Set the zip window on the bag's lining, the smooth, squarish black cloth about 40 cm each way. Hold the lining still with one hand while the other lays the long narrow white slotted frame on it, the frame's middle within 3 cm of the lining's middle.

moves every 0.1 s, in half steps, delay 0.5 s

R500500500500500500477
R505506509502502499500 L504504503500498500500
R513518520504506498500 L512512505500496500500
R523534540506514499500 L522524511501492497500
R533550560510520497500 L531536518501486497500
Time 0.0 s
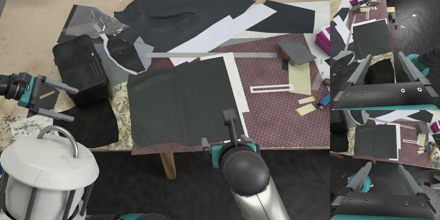C563 R525664312499584554600498505080e545634218 L421684349573568500498502400080e344679302

R540560569512522496500 L538544521501482497500
R544564572513524495500 L540544522500482496500
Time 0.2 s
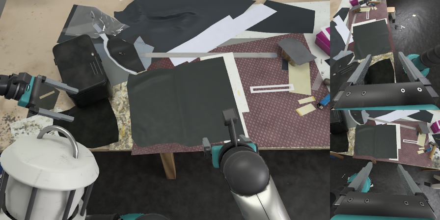C563 R525664313499584555600498505071e545634218 L421684349573568500498502400080e344679302

R543564572513526495500 L538544521500482496500
R542562573513526495500 L538546521501482497500
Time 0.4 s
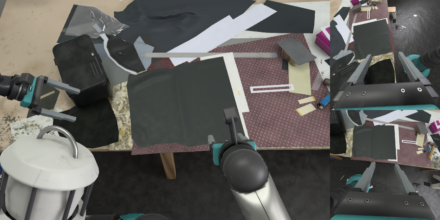C563 R527667316501583556600497502057e545633219 L423685350574568502500502400080e345679302

R544564572513524495500 L538546521501484497500
R543566572513524495500 L537546519501484497500
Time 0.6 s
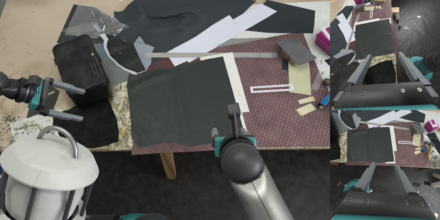C563 R531673322507581558600496494057e547632222 L427690352574567506506502400080e345681302

R544566569513526495500 L534548519501482497500
R543566568513526495500 L532548519502482495500
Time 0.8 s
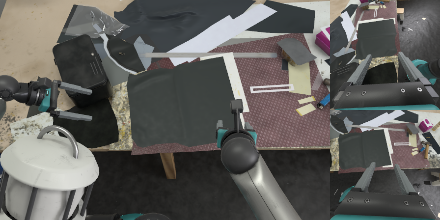C563 R536680330513578561599495485057e549632228 L431694355575565511513502401080e347684301

R543566568513526495500 L532548519502482495500
R543570568513526495500 L532550519501482497500
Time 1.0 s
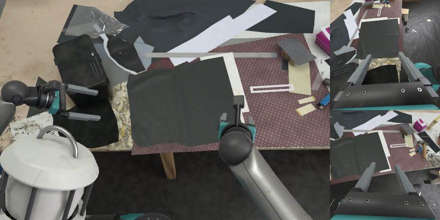C563 R540687338520575563597494476057e553634236 L435699357574565516520502402080e349687301

R543572563513526495500 L530550519501482497500
R543572561513526495500 L529552517501484497500
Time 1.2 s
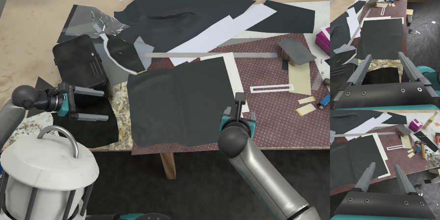C563 R544692343525573564595494469057e556640244 L438703359574564520524502403080e351690301

R533558548512522496500 L522542513501486497500
R522538529507514496500 L513526509
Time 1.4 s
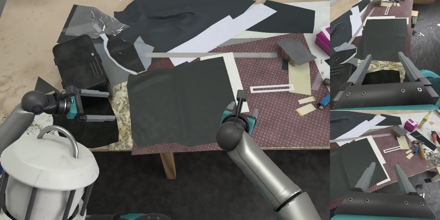C563 R549701352534568564591494458057e558647252 L442710362574562526532502405080e353694300

R514522515504508498500 L506514504502494499500
R511520512504506498500 L505514504
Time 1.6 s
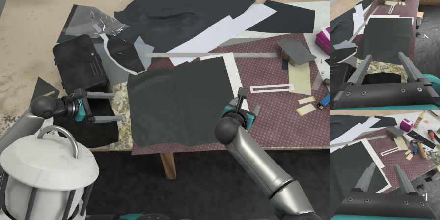C563 R554709360541565564586495450057e558655260 L446715364572562531538502408080e356697300

R510522515504506500500 L506514504499496498500
R510520515504508498500 L507514505499496498500e514516493
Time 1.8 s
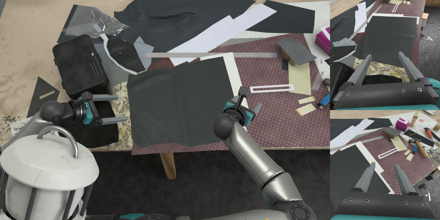C563 R558716366548561563581496442057e556663267 L449720366571561536544501410080e359700299

R507520514502506499500e493500526 L506514504500496500500e517520489
R505522515503506501500e497476533 L506514504500496500500e517518489
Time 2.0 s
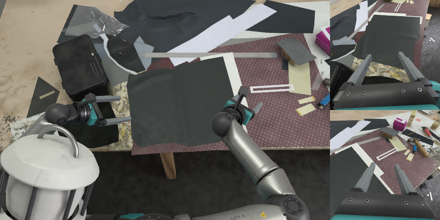C563 R560720368551559562579496439057e555668270 L450722366571560538546501411080e360702298

R507520514504506500500e494466537 L505512504502494499500e515516490
R508522512504506498500e492466538 L505514504e513516491
